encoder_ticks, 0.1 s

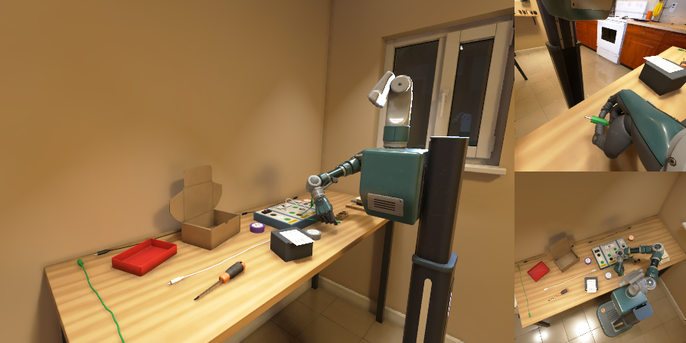R joints 86 50 -110 112 128 -77 -60, 291 -121 38, -46 -26 -85, -50 87 0, 1, tips 17 35 106, 19 57 109, 6 45 63, -10 42 57, -22 42 51. Torso joints 673. Base. Camera -202 918 453, 68 -71 -16, -72 -70 2
3027,2614,801,3318,3499,1171,1371,1,17,35,106,19,57,109,6,45,63,-10,42,57,-22,42,51,673,0,0,2048

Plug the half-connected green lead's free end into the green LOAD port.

3051,2661,832,3349,3489,1208,1377,0,19,43,103,20,47,104,6,45,63,-10,42,57,-21,42,51,673,0,0,2048
